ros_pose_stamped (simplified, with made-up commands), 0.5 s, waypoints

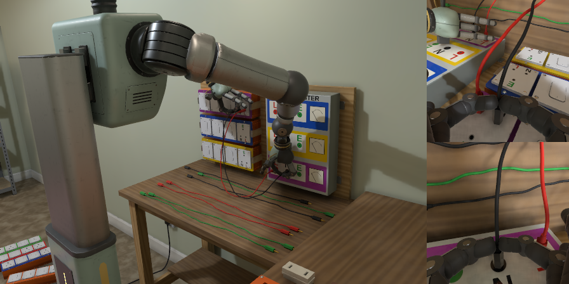R 658 -139 81, 25 19 -95, -5 98 18, 1, tips 0 -11 128, 23 81 144, 0 8 130, -23 85 143. L 656 94 318, 26 -48 -84, 3 87 -49, 0, tips 0 10 128, 23 -86 141, 0 -7 130, -23 -86 141. Base. Camera -457 -907 626, 67 69 -28, 70 -71 -6
right_pose: {position: {x: 0.6580, y: -0.1393, z: 0.0813}, orientation: {x: -0.014, y: 0.987, z: 0.094, w: 0.127}}
right_gripper: {position: 0.0008}
right_thumb: {thumb_x: 0.0000, thumb_y: -0.0110, thumb_z: 0.1283}
right_index: {index_x: 0.0230, index_y: 0.0809, index_z: 0.1437}
right_middle: {middle_x: 0.0000, middle_y: 0.0075, middle_z: 0.1299}
right_ring: {ring_x: -0.0230, ring_y: 0.0850, ring_z: 0.1425}
left_pose: {position: {x: 0.6555, y: 0.0943, z: 0.3176}, orientation: {x: -0.020, y: 0.958, z: -0.253, w: 0.131}}
left_gripper: {position: 0.0000}
left_thumb: {thumb_x: 0.0000, thumb_y: 0.0105, thumb_z: 0.1283}
left_index: {index_x: 0.0230, index_y: -0.0864, index_z: 0.1410}
left_middle: {middle_x: 0.0000, middle_y: -0.0071, middle_z: 0.1300}
left_ring: {ring_x: -0.0230, ring_y: -0.0858, ring_z: 0.1409}
base: {forward: 0.0000, left: 0.0000, turn_left: 0.000}

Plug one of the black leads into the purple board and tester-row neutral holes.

right_pose: {position: {x: 0.6570, y: -0.1389, z: 0.0820}, orientation: {x: -0.016, y: 0.987, z: 0.094, w: 0.127}}
right_gripper: {position: 0.0179}
right_thumb: {thumb_x: 0.0000, thumb_y: -0.0186, thumb_z: 0.1293}
right_index: {index_x: 0.0230, index_y: 0.1021, index_z: 0.1296}
right_middle: {middle_x: 0.0000, middle_y: 0.0174, middle_z: 0.1307}
right_ring: {ring_x: -0.0230, ring_y: 0.1021, ring_z: 0.1294}
left_pose: {position: {x: 0.6536, y: 0.0932, z: 0.3174}, orientation: {x: -0.018, y: 0.958, z: -0.254, w: 0.131}}
left_gripper: {position: 0.0173}
left_thumb: {thumb_x: 0.0000, thumb_y: 0.0187, thumb_z: 0.1291}
left_index: {index_x: 0.0230, index_y: -0.1027, index_z: 0.1287}
left_middle: {middle_x: 0.0000, middle_y: -0.0161, middle_z: 0.1305}
left_ring: {ring_x: -0.0230, ring_y: -0.1039, ring_z: 0.1279}
base: {forward: -0.0008, left: 0.0000, turn_left: 0.000}
